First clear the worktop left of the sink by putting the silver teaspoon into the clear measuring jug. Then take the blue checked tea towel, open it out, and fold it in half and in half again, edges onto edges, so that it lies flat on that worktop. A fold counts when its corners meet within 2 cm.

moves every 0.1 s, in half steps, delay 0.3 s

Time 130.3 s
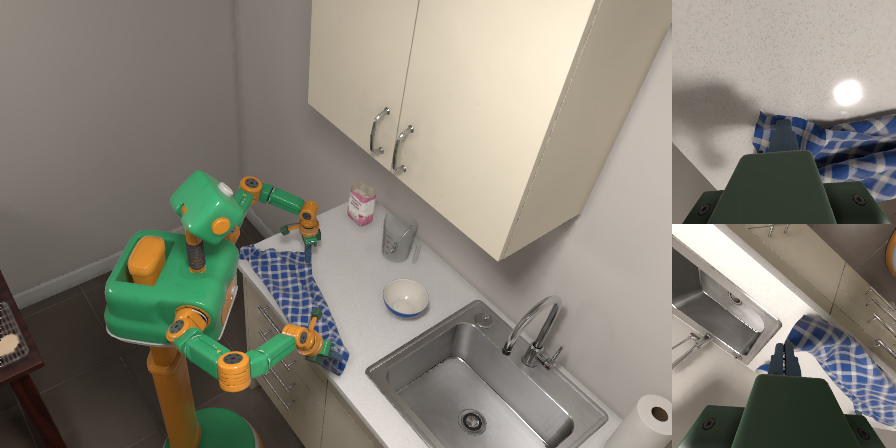C545 R525872495552581528418538543001e460810441 L500904613500600500528500404000e453832621

L499468501501546499500
L494474509501552499500
L493482513501554499500
L494486517500554500500
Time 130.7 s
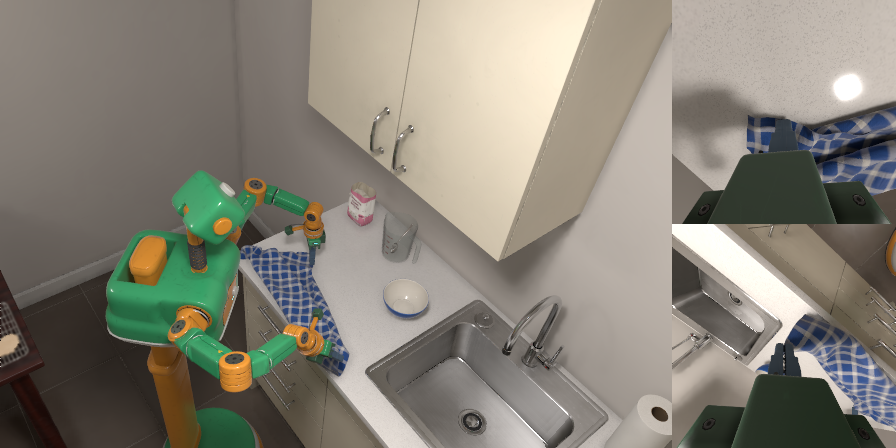C545 R526872495552581528418538543001e460810441 L503900610500600500510500401000e453831621

L496488518500554500500
L496490518501554499500
L494492514501544499500
L494492509501532499500
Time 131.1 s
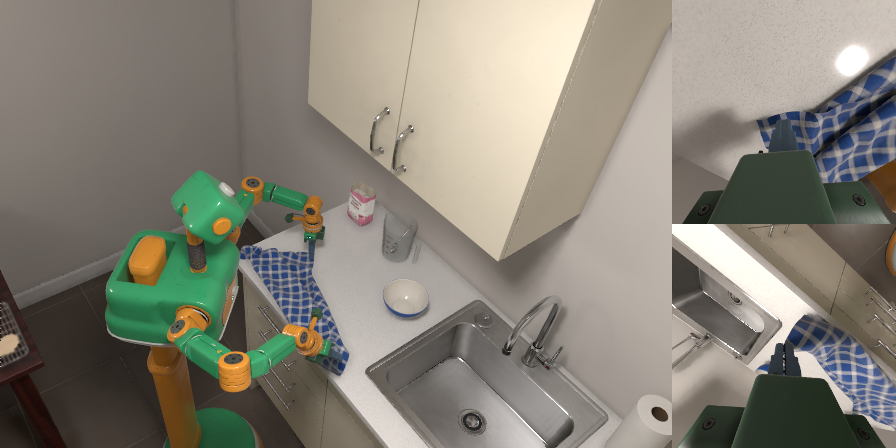C545 R526872495552581528418538543001e460810441 L502896614500600499471499404000e452831621

L496496504
L497498500500506500500
hold
hold
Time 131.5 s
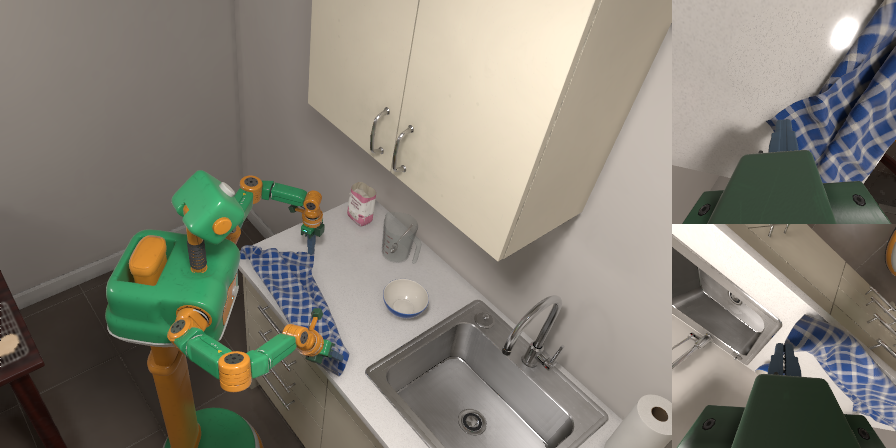C545 R526872495552581528418538543001e460810441 L502895617500600499445500416000e451830622

L500504503503508500530
L501508510503516500500
L504514518501526499500
L504518521500534500500
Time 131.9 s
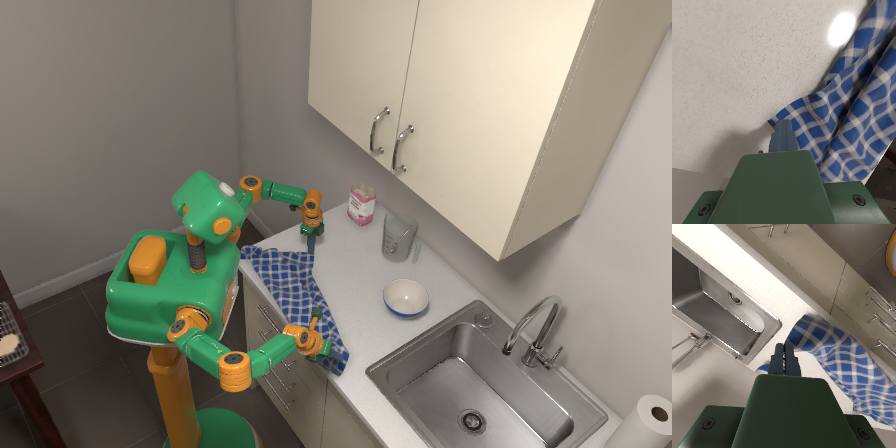C545 R526872495552581528418538543001e460810441 L502895617500600499444499417000e451830621

L504524518500530500500
L504528513501520499500
L500526506501510499500
L497520500
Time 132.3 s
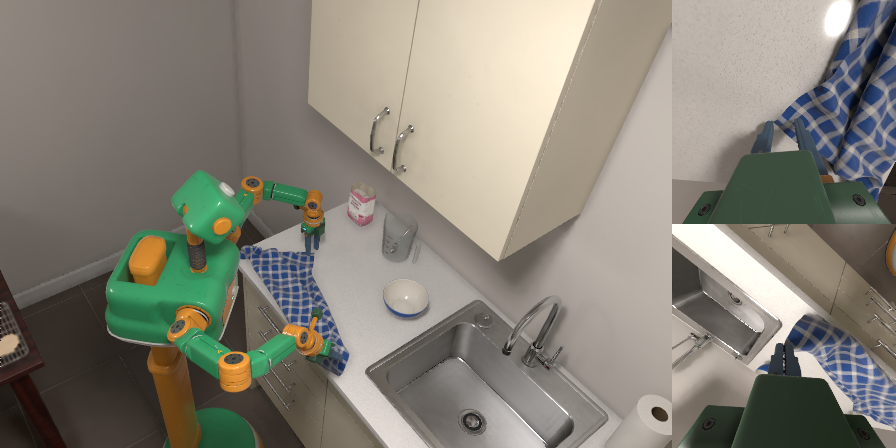C545 R526872495552581528418538543001e460810441 L503898621500600499428499430030e453831621

L496512499501500499500
L499506499
L499504499
hold
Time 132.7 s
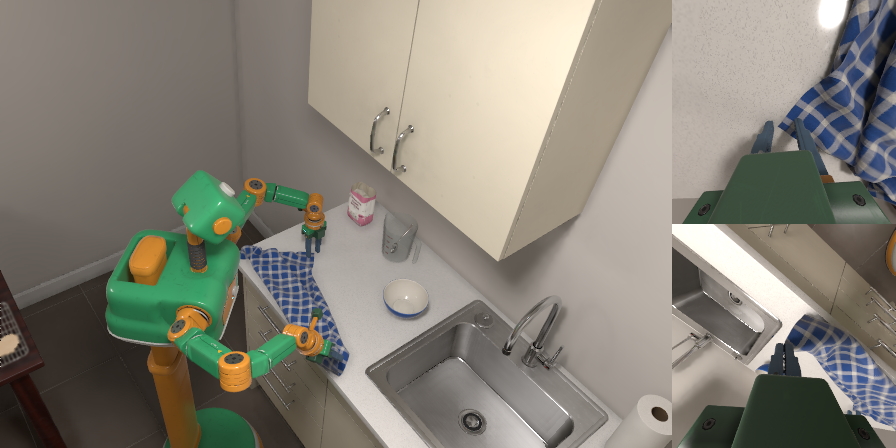C545 R526872495552581528418538543001e460810441 L504903622500600499424499435030e454832621

hold
L499504499500500500470
hold
hold
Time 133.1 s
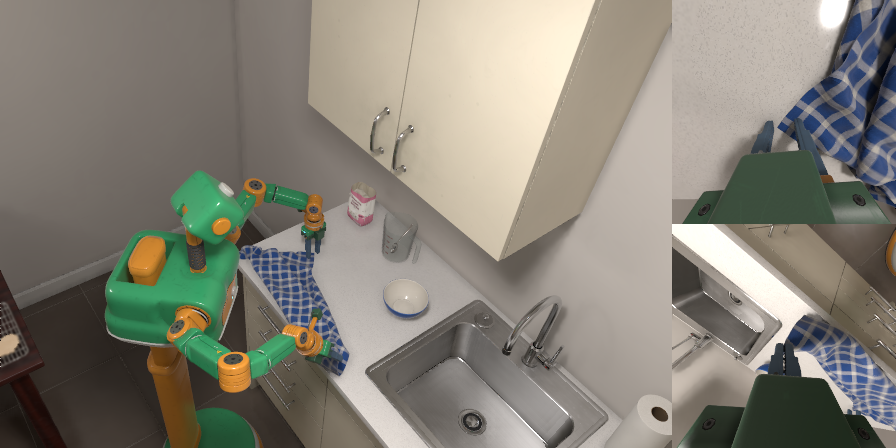C545 R525872494552581528418538543001e460810441 L504904622500600500424500435030e454832621

L500502500
hold
hold
hold
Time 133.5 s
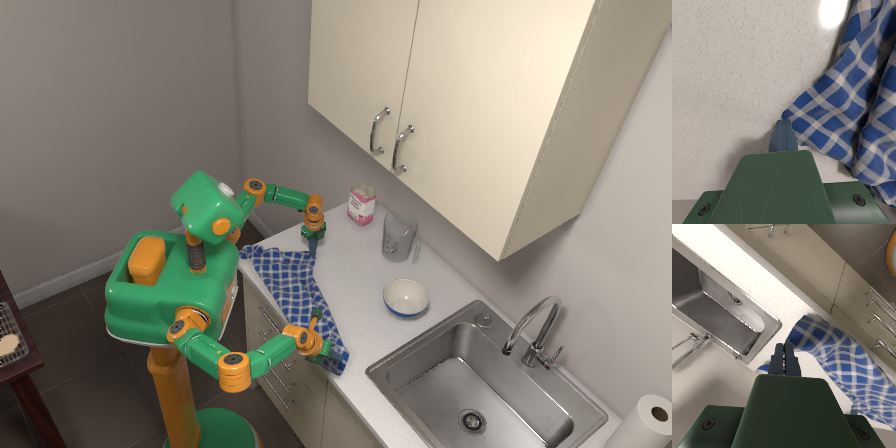C545 R525872494552581528418538543001e460810441 L504903622500600500424500435000e454832621

hold
L497496500
L497488500
hold
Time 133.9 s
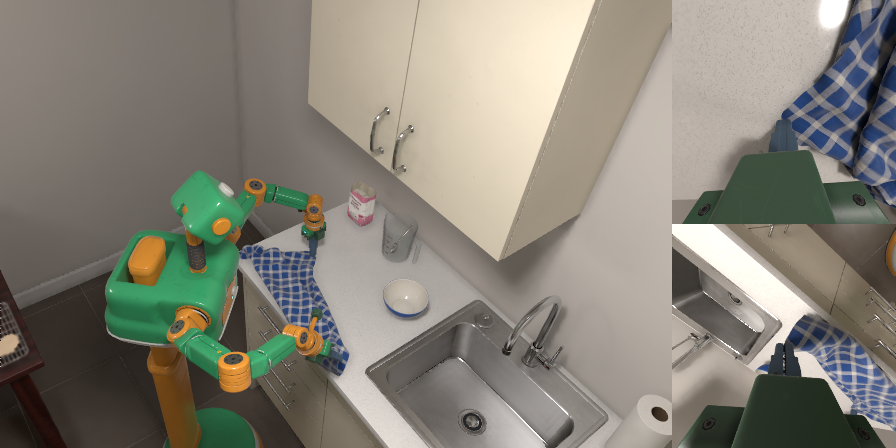C545 R525872495552581528418538543001e460810441 L504903622500600500424500435000e454832621

hold
hold
L497498497
L499498499500500500530
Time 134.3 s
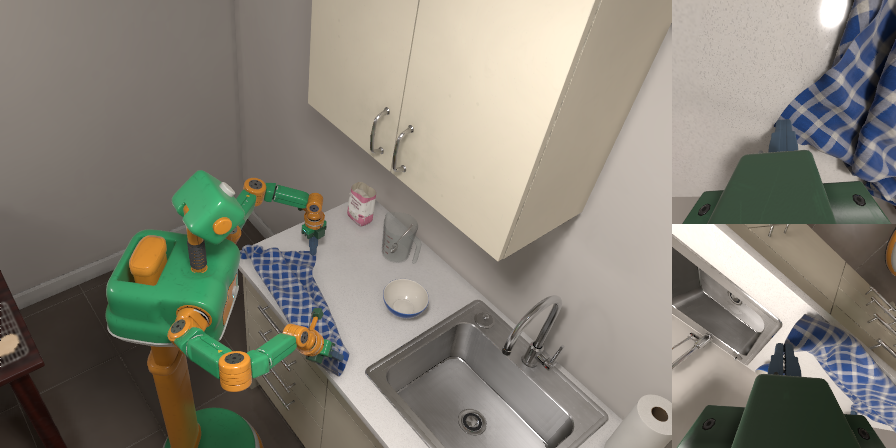C545 R526872495552581528418538543001e460810441 L504902622500600500424500435000e453832621

L500496500499500501500
L501492501497500503500
L506490506497500503500
L507488507496500504500
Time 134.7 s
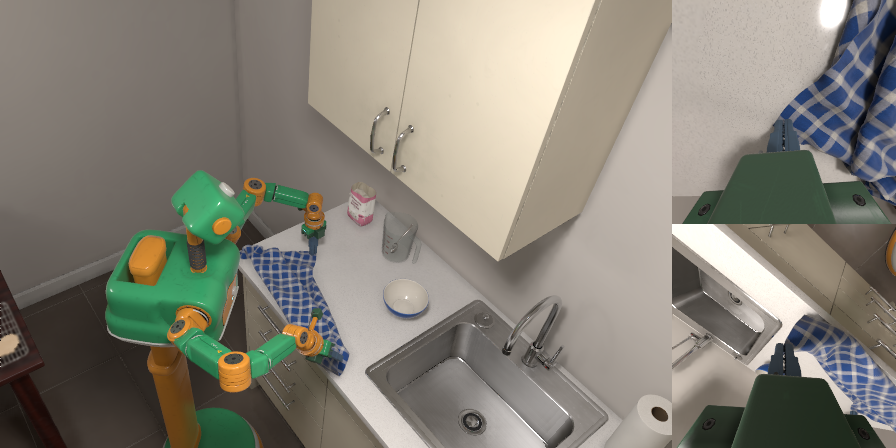C545 R526872495552581528418538543001e460810441 L504902622500600499424499435023e454832621

L507488504
L504490501499500504500
hold
hold
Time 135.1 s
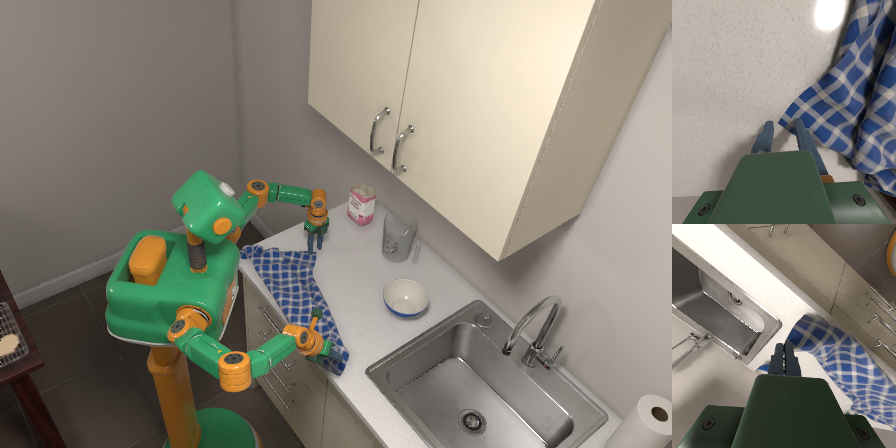C545 R526872495552581528418538543001e460810441 L506900624497600496424495435030e457833620

hold
L496504499
L493512499
L492518497
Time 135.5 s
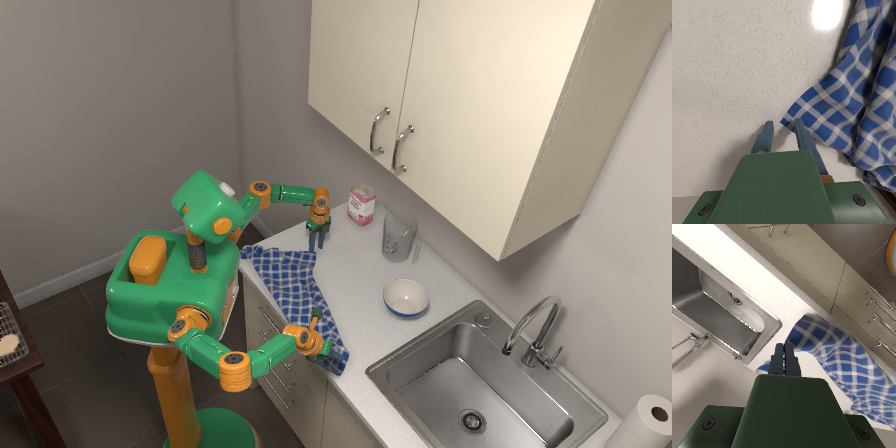C545 R526872495552581528418538543001e460810441 L506899624495600496424494435030e458833619

L492520497
L493516499
L496510499
L499506499
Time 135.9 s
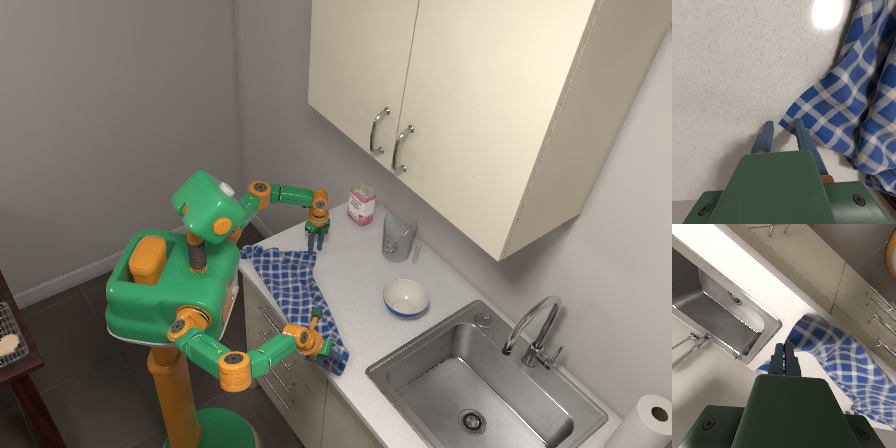C545 R526872495552581528418538543001e460810441 L505903624495600496424494435030e458833619

L499506499
hold
hold
L499506499499500501470
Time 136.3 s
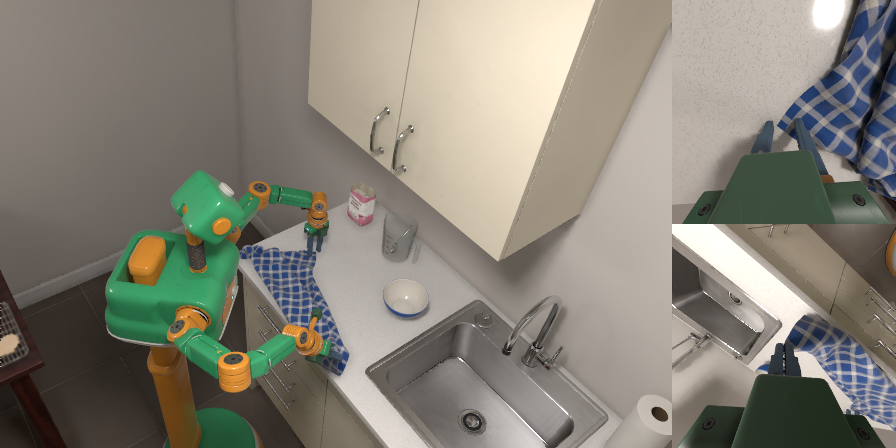C545 R525872494552581528418538543001e460810441 L505904624496600497424495435030e458834619

hold
L497504497
L499504499
hold
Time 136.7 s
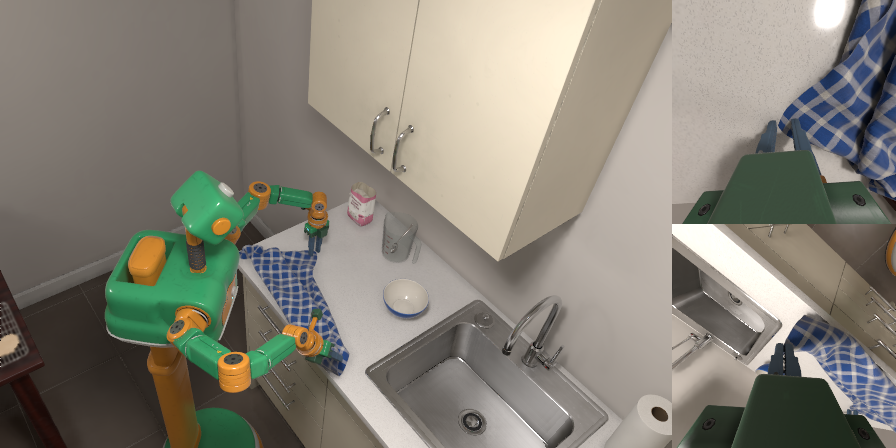C545 R525872494552581528418538543001e460810441 L505904624495600496424494435002e458834619

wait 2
L499502499
R497494500499496499500 L497492500500500497500
R496488499496492496500 L493480501500500494500
R493478499494486494500 L489458503500500492500
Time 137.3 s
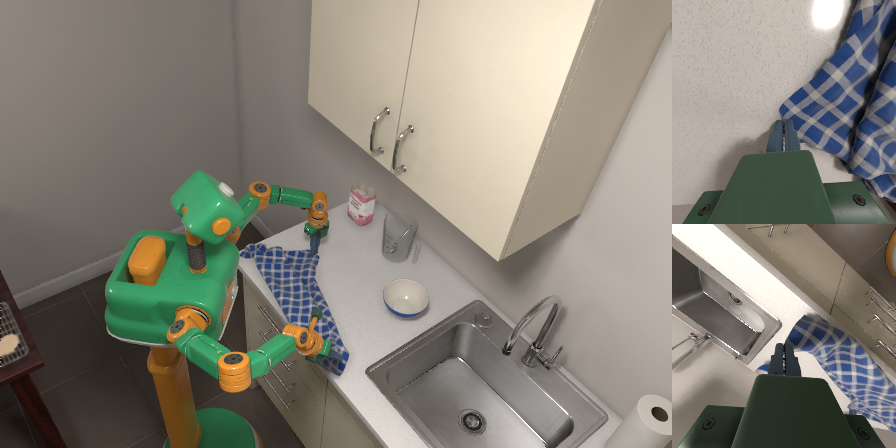C545 R525872495552581528418538543001e460810441 L505904624495600496424494435002e458834619

R490470499493480490500 L482438504501500490500
R487460499490476487500 L472424506504502487500
R486454497490474484500 L466416509508506486500
R484450499490474484500 L462412513514508483500
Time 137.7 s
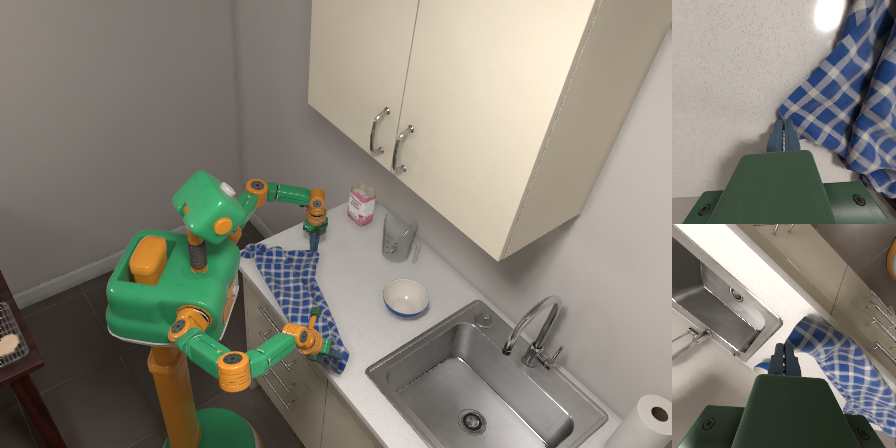C545 R525868495552580530416542536001e458809440 L504898625500600496424497435002e452830621

R486448500493474484500 L458414514520510480500
R486446500493474484500 L455416514523512480500
R484444499493476482500 L452414514524514479500e428490490
R484444499493476482500 L452414514524514479500e426500486
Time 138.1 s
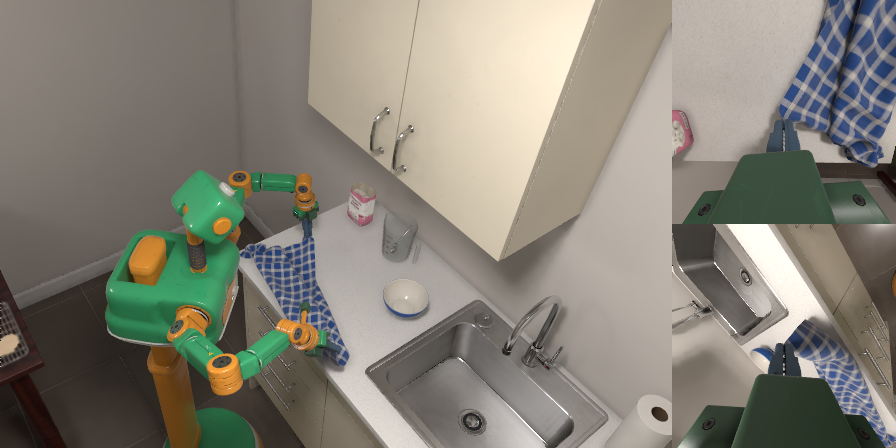C545 R522859495555576534417553516001e453808437 L497880627512599505422512439002e436825623

R484444499493476482500 L452416517525512477500
R486442500494478483500 L452414517525512477500
R484442501494478483500 L451414516525512477500
R482438501494480483500 L448414513523512474500
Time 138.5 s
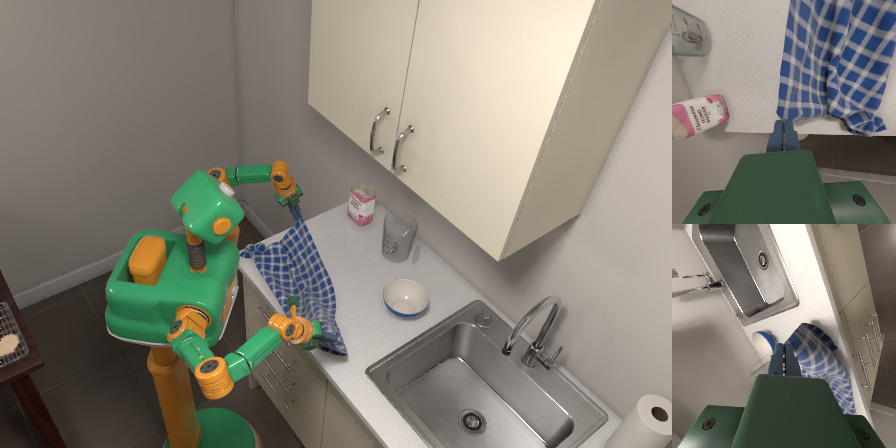C545 R520847495557571540423563499001e448807434 L488862630529594520420535451002e420824620

R482436501494482483500 L446414511520510472500
R480436503496482484500 L445414510518508470500
R482438504494484486500 L445418510518508470500e470530479
R483442506496486487500 L448424507518506470500e487540490
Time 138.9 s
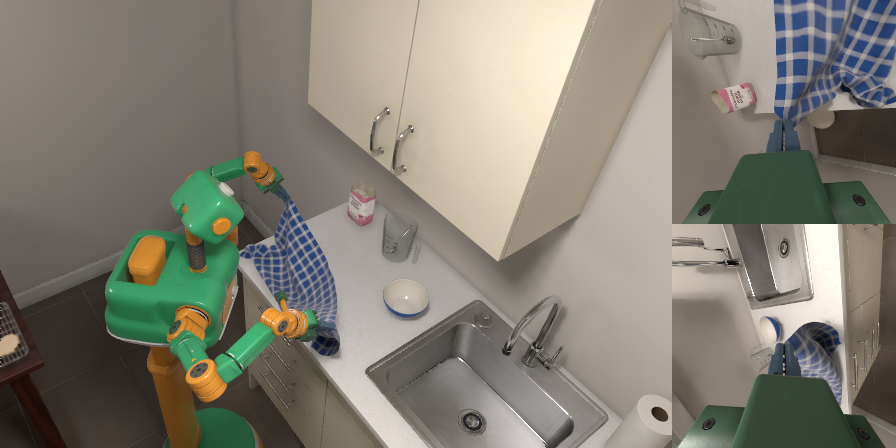C545 R516834496559566546432572484001e445807433 L477844634547582531425556465002e407827614

R486444506496488487500e490484504 L451430507521504470500e496538496
R486448506497490489500e490484504 L456434507523502472500
R486450503497490489500e493488504 L459436507523500472500
R486450503499488487500e496492504 L458436506523498472500e503520500
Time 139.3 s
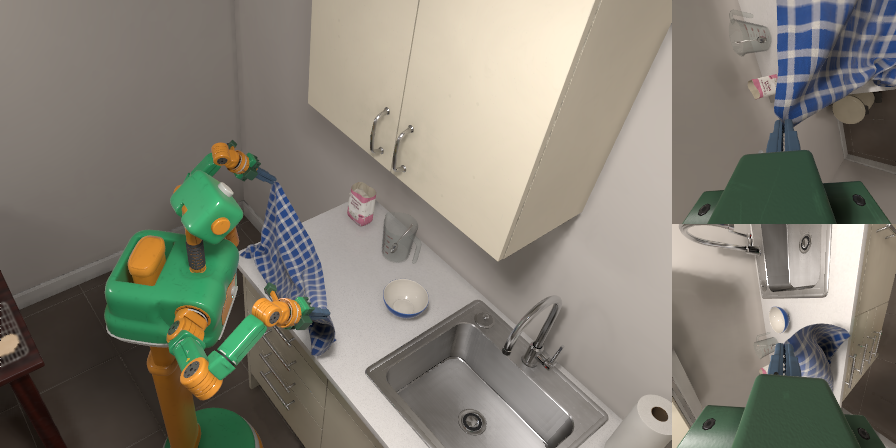C545 R512821497560562551442577474001e443804433 L466827635565565538438575477002e403834611

R486450503499488487500 L455434506524496473500e507516504
R486448503497488489500 L455432506525494474500
R484446504497488489500 L455430506525492474500
R486450503497490489500 L458436506524490479500
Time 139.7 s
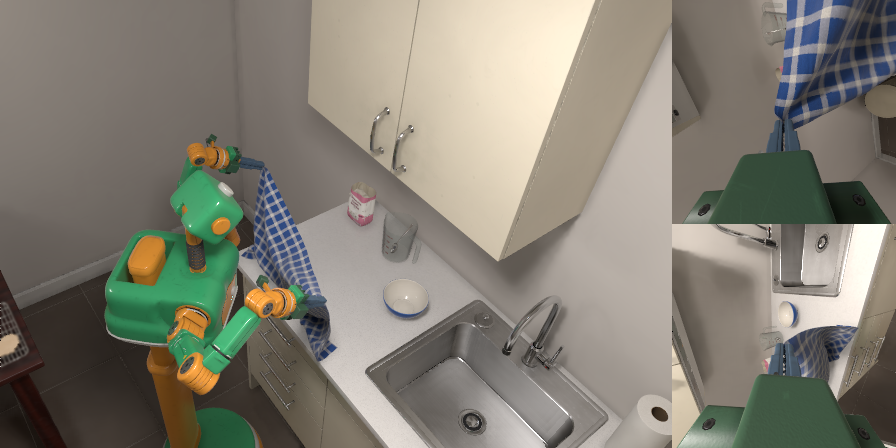C545 R510810498561558554452581468001e442802435 L458814637576544547455589491002e403838610

R489458503497492489500 L462444504521490482500
R493470501499494493500 L472460503514494486500
R496480501500496494500 L483474503510496490500e509500506
R497490500500498497500 L493486501
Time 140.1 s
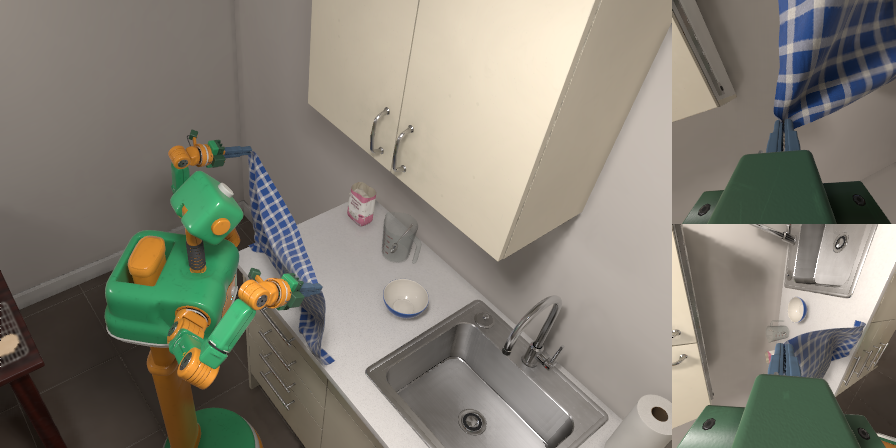C545 R506799499561554558461584462001e442799437 L449800638579522558469595505002e401838608

hold
hold
hold
hold
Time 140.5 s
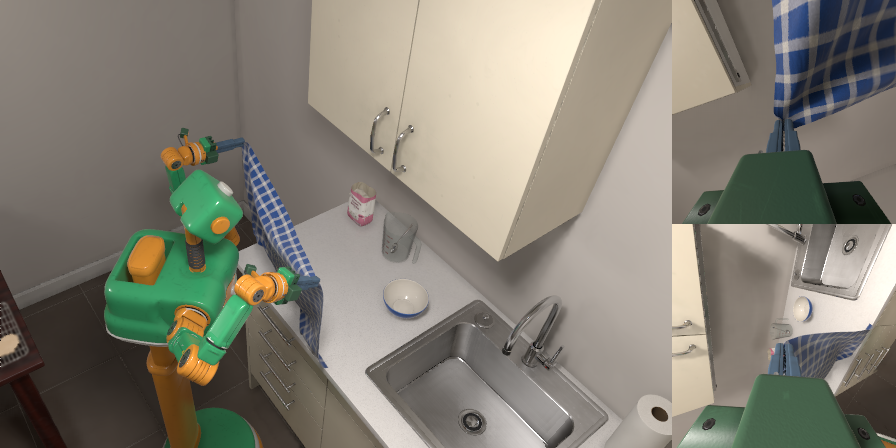C545 R505795500561553559464585461001e442798437 L445795639578514561475596510002e402837609

hold
R501500499 L501500499501500499500
hold
R501502499 L501500499
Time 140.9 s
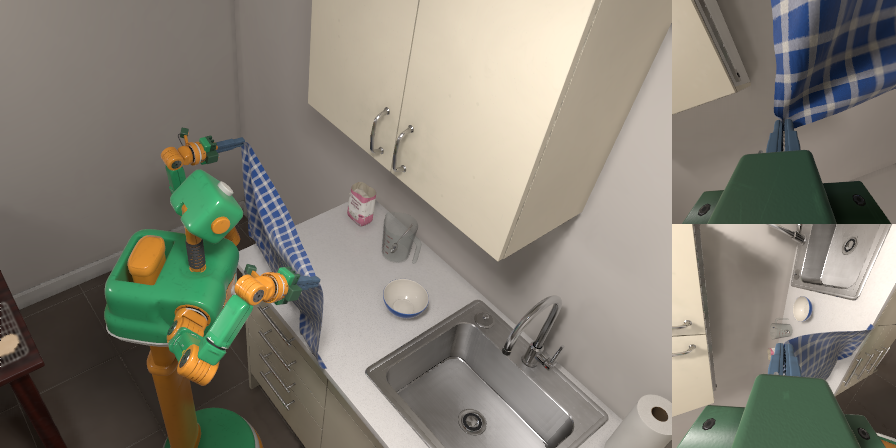C545 R505795500561553559464585461001e442798437 L445795639578514561475596510002e402837609

hold
hold
hold
hold
